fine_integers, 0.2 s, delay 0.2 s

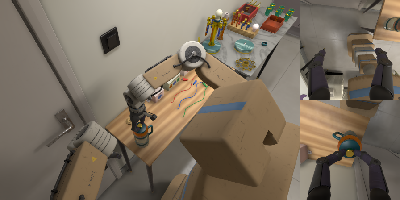R 419 -80 172, 1 0 -100, -9 100 0, 16, tips 0 -17 145, 0 15 144. L 366 184 277, 0 0 -100, 0 -100 0, 126, tips 0 75 146, 0 -74 147. Base. Camera 80 269 985, 37 -49 -79, -83 -56 -5
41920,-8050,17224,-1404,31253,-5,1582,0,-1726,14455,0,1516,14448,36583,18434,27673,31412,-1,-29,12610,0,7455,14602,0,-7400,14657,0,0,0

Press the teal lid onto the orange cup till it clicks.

41893,-8055,17647,-1414,31282,11,94,0,-308,13897,0,-394,13674,36594,18427,27667,31409,0,-45,12610,0,7455,14602,0,-7400,14657,14,8,2
